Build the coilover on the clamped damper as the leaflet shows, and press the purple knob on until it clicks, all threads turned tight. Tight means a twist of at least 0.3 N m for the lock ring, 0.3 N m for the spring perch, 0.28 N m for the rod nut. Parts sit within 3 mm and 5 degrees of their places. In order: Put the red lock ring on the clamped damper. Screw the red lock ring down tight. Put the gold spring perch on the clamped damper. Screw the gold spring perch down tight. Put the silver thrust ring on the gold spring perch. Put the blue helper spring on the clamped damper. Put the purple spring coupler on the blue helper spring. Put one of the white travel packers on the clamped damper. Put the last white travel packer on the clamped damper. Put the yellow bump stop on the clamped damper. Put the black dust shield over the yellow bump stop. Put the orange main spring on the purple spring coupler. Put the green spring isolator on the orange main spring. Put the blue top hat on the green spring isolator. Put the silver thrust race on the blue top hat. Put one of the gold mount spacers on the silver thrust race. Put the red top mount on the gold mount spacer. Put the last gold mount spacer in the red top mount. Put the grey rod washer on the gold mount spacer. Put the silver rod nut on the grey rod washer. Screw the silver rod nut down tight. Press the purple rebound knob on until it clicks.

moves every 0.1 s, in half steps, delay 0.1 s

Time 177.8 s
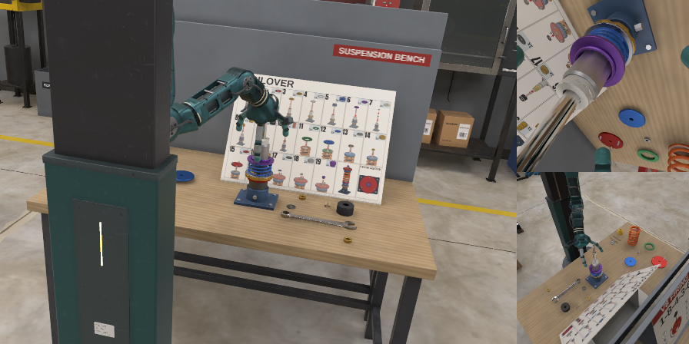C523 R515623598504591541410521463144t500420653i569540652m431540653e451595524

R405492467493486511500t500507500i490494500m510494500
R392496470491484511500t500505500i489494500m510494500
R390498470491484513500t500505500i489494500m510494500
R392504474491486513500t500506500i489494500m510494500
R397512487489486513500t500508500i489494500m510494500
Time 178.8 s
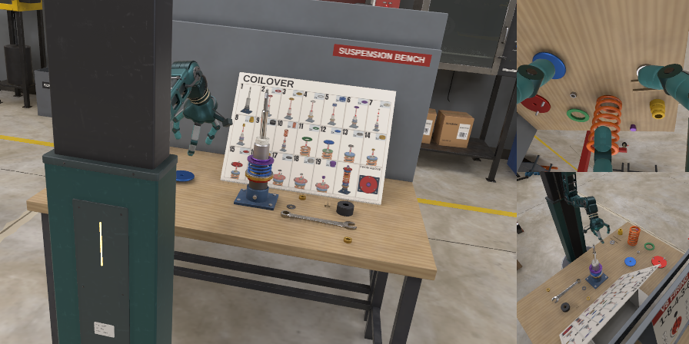C523 R463629590480595524420498441078t500445653i537521652m461523653e445593504

R396552521496486498500t500512500i496498500m504497500
R392550512499484494500t500512500m503498500
R391546506503482494500t500501500
R390544496507480495500t500503499i493496498m508495498
R389540488511478493500t500504500i499500500m501499500
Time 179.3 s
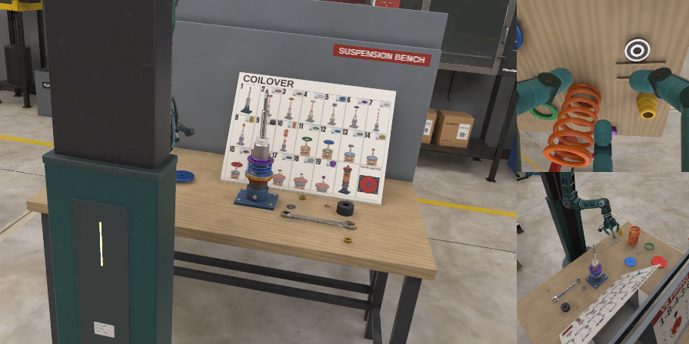C523 R435643594481596518429499430058t500460653i531518652m468518653e454594509

R387536480513476493500t500506499i497498499m503498499
R388532472514474495500t500501500i503502501m497502501
R395528466518474498500t500502500
R405522463518476500500
R428514469512480501500
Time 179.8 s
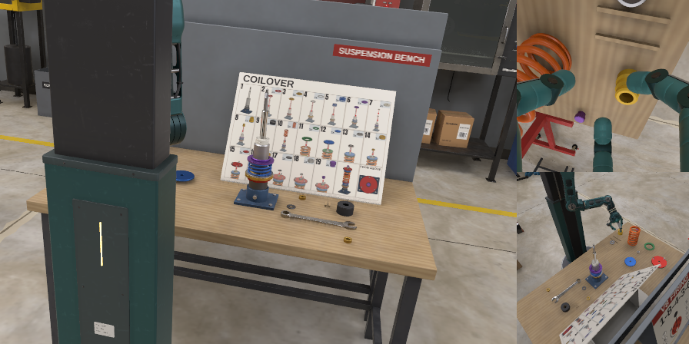C523 R408651590483595526444512418053t500463652i529517652m471517652e456594516

R454508480508486503500
R479506490
R494502495
hold
hold
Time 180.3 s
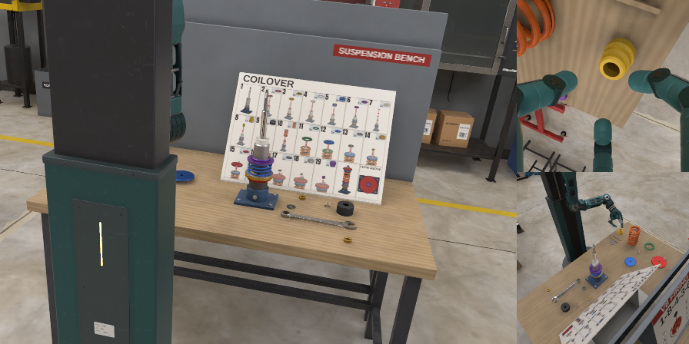C523 R394654584479592532454519413054t500465652i530518652m469518653e456595519

R502500500500498500500
hold
R500508500
R500520500
R500536500
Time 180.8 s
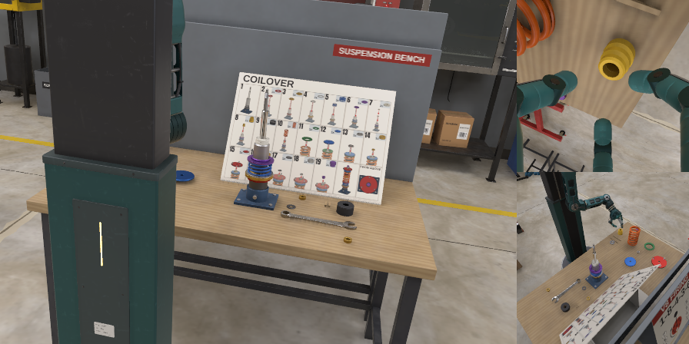C523 R394655584478592532455519413054t500465652i530518652m469518653e456595519

R500550500
R500556498
R500552498
R498542500
R500528500
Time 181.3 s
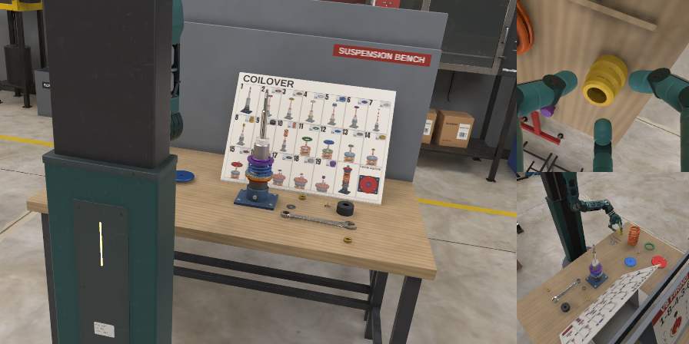C523 R394666584479592532455519413054t500465652i530518652m469518653e453595520

R500514500
hold
hold
hold
R500502500t500505500i495497500m505497500
R500504498t500511500i490494500m510494500
